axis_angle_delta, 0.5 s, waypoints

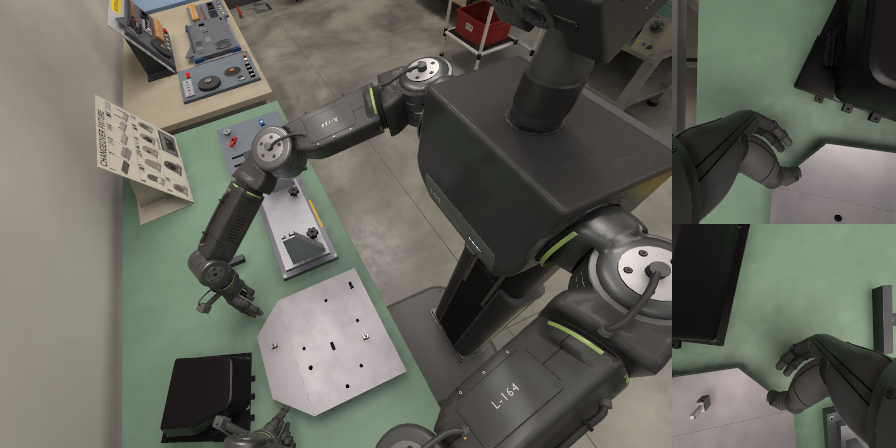R 559 -135 926, -50 55 -67, 45 -50 -74, 28, tips 13 19 104, 20 60 105, 5 59 105, -8 34 55, -18 33 50. L 558 121 926, -50 -55 -67, -45 -50 74, 28, tips 13 -19 104, 20 -59 105, 5 -60 105, -9 -34 56, -18 -33 50. Base. Camera 392 229 1701, -13 -56 -82, -92 37 -11

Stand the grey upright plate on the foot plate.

right position: -1.9 1.9 -1.7; rotation: -0.04 -0.64 0.77 0.4; gripper: 2.8; thumb: 0.0 0.0 0.0; index: 0.0 0.0 -0.1; middle: 0.0 -0.1 0.0; ring: 0.0 -0.1 0.0; little: 0.1 0.0 0.0
left position: -1.9 -1.4 -1.7; rotation: 0.15 0.69 0.70 0.3; gripper: 2.8; thumb: 0.0 0.0 0.0; index: 0.0 -0.1 0.0; middle: 0.0 0.0 0.0; ring: 0.0 0.0 0.0; little: 0.0 0.0 0.0
base: 0.0 0.0 0.0
